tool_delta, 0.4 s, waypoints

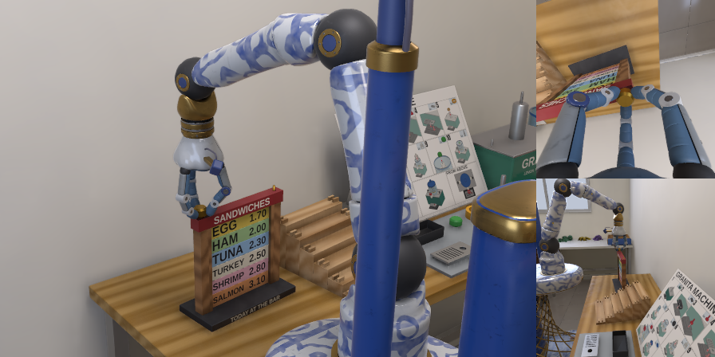R -121 625 1360, 1 100 0, -100 1 8, 19, tips 0 -18 145, 15 9 146, -15 9 146. Base. Camera 865, 0 38 92, 100 -1 0

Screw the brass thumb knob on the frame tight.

R500499499500501565485t500519489i476485483m524484483 B500500500
